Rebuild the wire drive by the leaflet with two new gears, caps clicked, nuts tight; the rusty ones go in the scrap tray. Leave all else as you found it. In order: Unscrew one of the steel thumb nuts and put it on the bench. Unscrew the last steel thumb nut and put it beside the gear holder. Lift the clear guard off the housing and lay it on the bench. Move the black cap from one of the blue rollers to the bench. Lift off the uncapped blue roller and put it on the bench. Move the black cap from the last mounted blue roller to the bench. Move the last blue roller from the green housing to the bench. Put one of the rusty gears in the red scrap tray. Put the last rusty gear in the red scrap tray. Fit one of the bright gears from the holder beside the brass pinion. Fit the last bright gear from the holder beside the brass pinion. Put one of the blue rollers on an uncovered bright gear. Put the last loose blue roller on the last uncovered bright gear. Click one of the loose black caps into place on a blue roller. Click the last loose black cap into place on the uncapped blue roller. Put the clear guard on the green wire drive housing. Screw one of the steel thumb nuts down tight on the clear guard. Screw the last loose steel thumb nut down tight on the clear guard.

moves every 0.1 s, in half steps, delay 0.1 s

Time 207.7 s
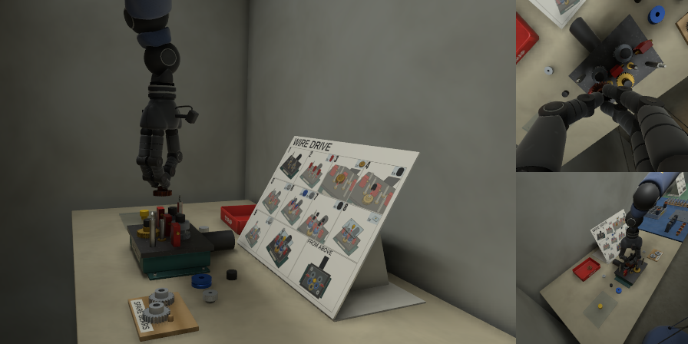C508 R451536492500600501459501409000t500491675i515510677m485508677e468402396

R558496587499522498500e509514568
R558504587499522498500e510522574
R558510587501522497500e510526574
R555514586502522499500e509528572
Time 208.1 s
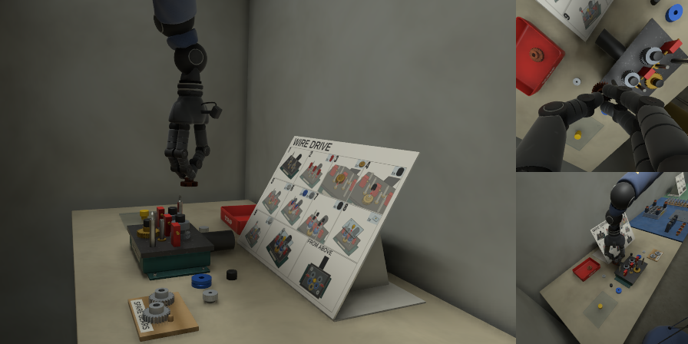C508 R464536510499600500444499417000t500491675i515510677m485508677e469406412

R555518586502522499500
R557522585501522497500
R554526585501522497500
R554530585501522497500
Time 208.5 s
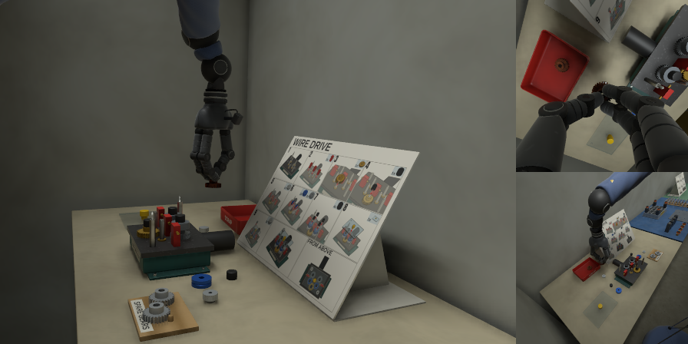C508 R477540528499600499432499427000t500491675i515510677m485508677e471413429

R553532583501522497500e502546580
R552536581503522496500e499548580
R547540575503522496500e499554575
R541544564501520497500e500558568
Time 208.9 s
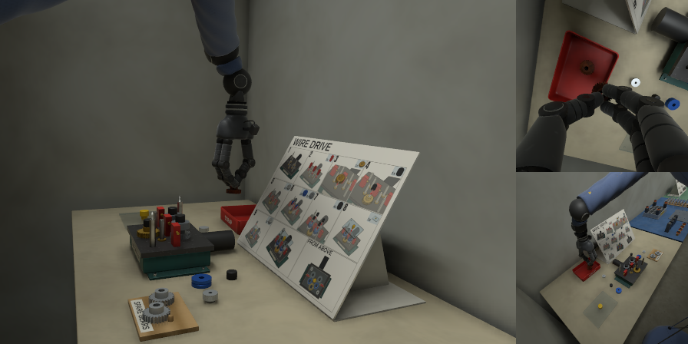C508 R489548545499600500421499439000t500491675i515510677m485508677e471423446

R529540546501514497500e502550551
R516532526501510497500e504536529
R505516509e504522512
R499502503e502510504
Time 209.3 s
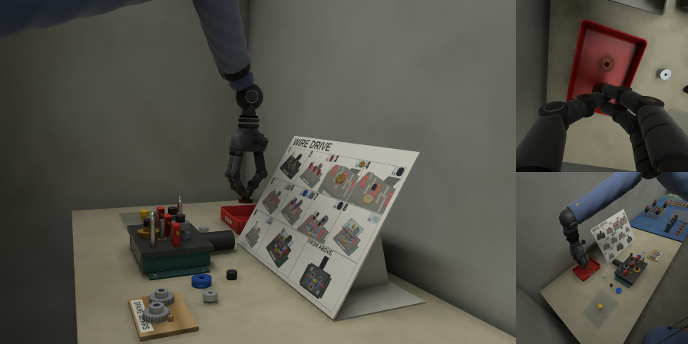C508 R495556553499600499415499448000t500491675i515510677m485508677e471430453

R496496500502500499500e501504502
hold
hold
R498516501
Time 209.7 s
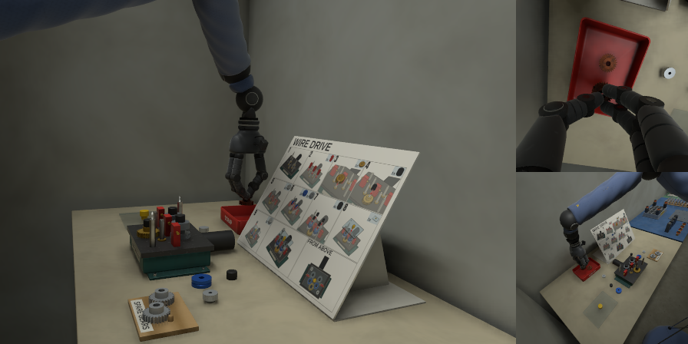C508 R495556553500600500415500448000t500491675i515510677m485508677e471430453

R499536503
R501550502
R500548500
R497538499
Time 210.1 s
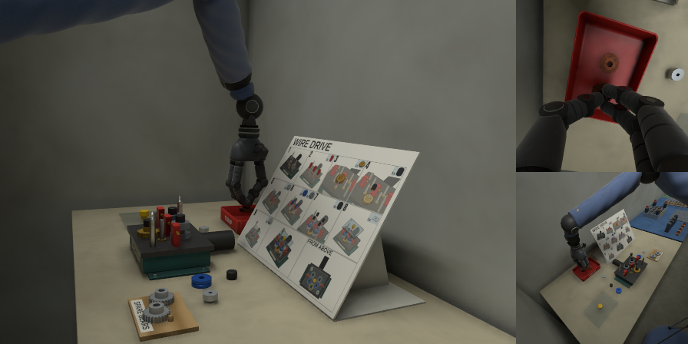C508 R495564554500600500415500448000t500491675i515510677m485508677e473436454

R497524499
R498510501
hold
hold
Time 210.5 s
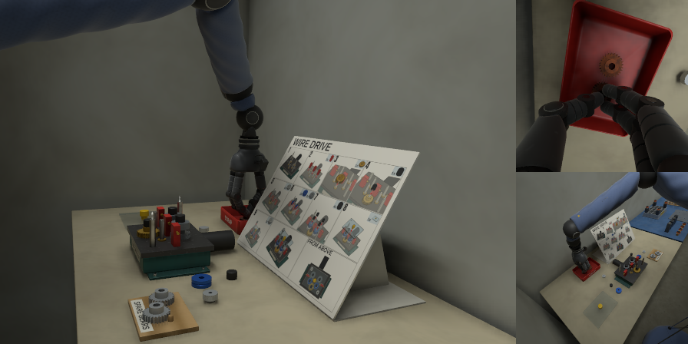C508 R495569553500600500415500448000t500491675i515510677m485508677e473438455

Rt500516492i500485493m500486493
Rt500507497i500493497m500494497
Rt500496501i500502500m500504500
Rt500492502i500505501m500507501
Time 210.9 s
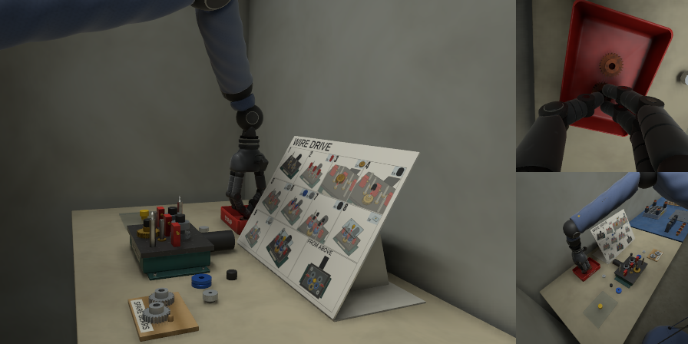C508 R495569553500600500415500448000t500491674i515510677m485508677e473438455

Rt500491503i500506501m500508501
Rt500490503m500505501
Rt500494502i500502500
hold
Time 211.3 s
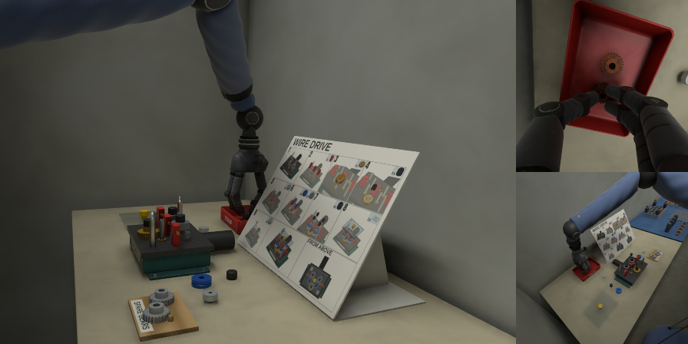C508 R495569554500600500415500448012t500481677i515515678m485515678e473438455

R497488499t500501500
R497472499t500503499
R495452491500498500500t500499499i500503500m500503500
R492438477500496500500
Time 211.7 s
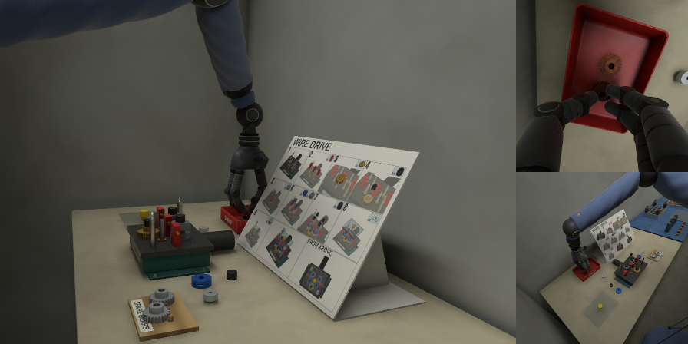C508 R495564553500600500415500447011t500482677i515516678m485516678e473435453

R487438455500496500500e501454454
R482444428500494500500
R480454407500494500500
R481466399498494501500
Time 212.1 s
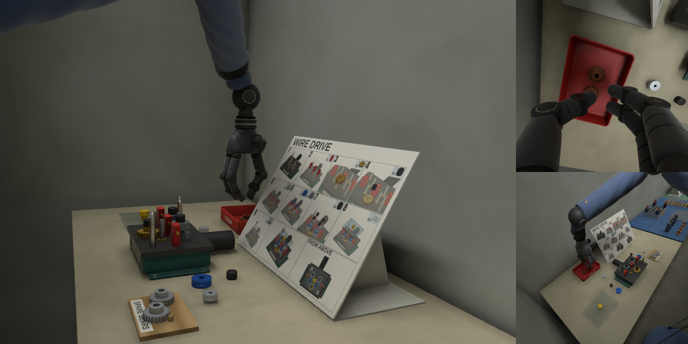C508 R492553539501600501417501444016t500480677i515518678m485518678e474424438

R479474396498494501500
R475480398498492501500e509476409
R476482395498492501500e507478406
R476484395499494503500e505482407
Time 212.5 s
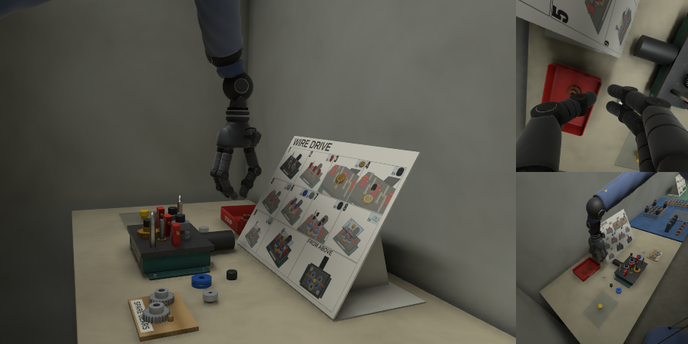C508 R487549517501600501420501440016t500480677i515518678m485518678e476418416

R478488394499494503500
R478490394498494501500
R476494395496492502500
R477494397496492502500e493494406
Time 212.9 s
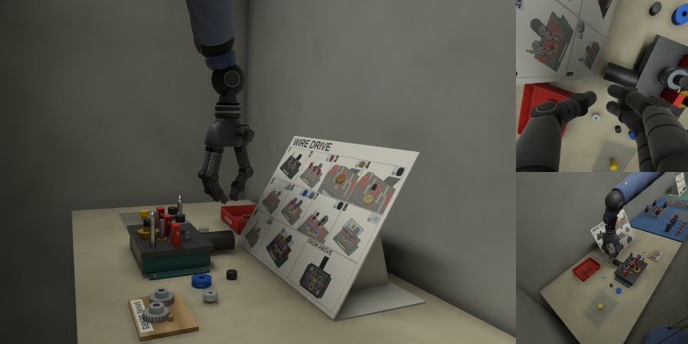C508 R483547494500600501423501436016t500480677i515518678m485518678e476415395

R476494395498494501500e499516396
R475494393498494501500e504536384
R477498392498494501500
R479500396498494501500
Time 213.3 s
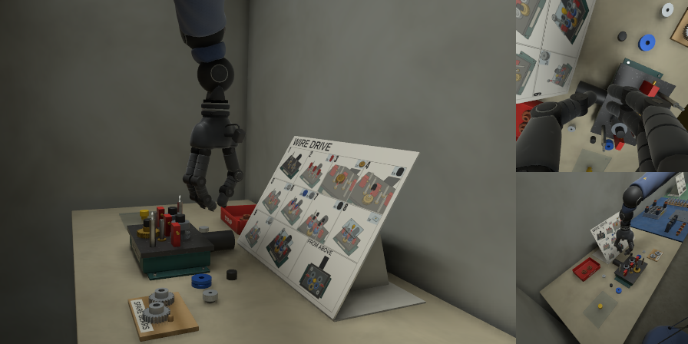C508 R478547472500600501426501432016t500480677i515518678m485518678e474419371

R479502396498494501500
R476502395498492501500e475518398
R476504395498492501500e471518398
R476506395497494499500
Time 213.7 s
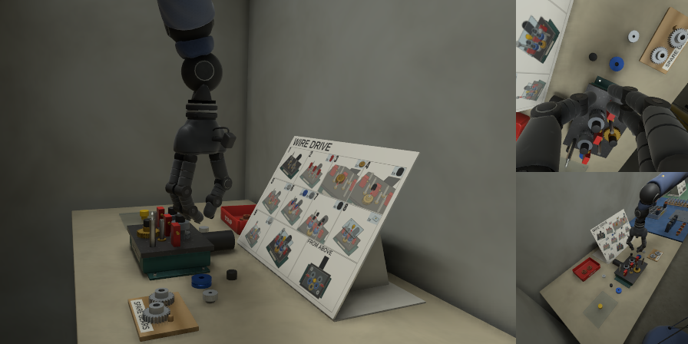C508 R473548450500600501430501428016t500480677i515518678m485518678e469422348

R478508394497494499500
R478510394498494501500
R477512397498494501500e454544393
R477516397498492501500
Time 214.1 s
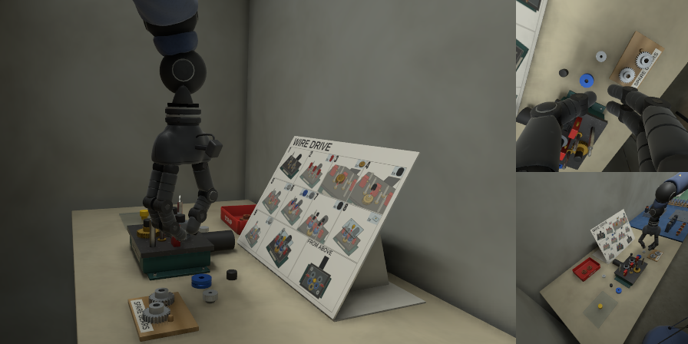C508 R468551427500600501433501425016t500480677i515518678m485518678e460431324

R478520403497492499500
R480526407497494499500
R483532421496496500500
R488534448498496501500e471546454
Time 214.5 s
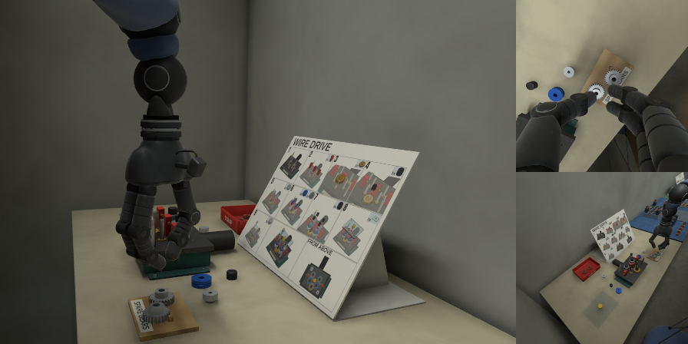C508 R464556408500600501437501422016t500480677i515518678m485518678e449445304

R493530474e486528478
R496516493497498499500
R497506499
R498500501
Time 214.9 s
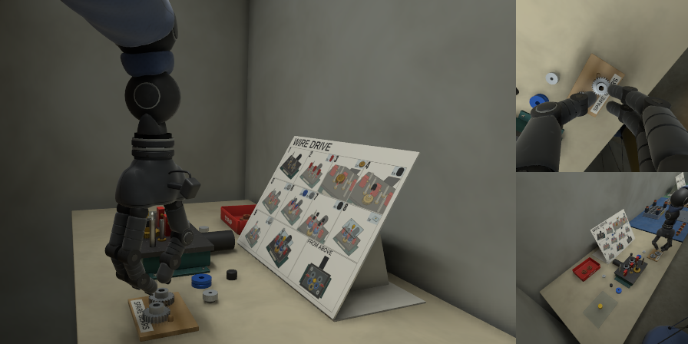C508 R463561404500600500438500421016t500480677i515518678m485518678e448448302

hold
hold
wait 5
R501508502t500505500i500495500m500495500
R504518500
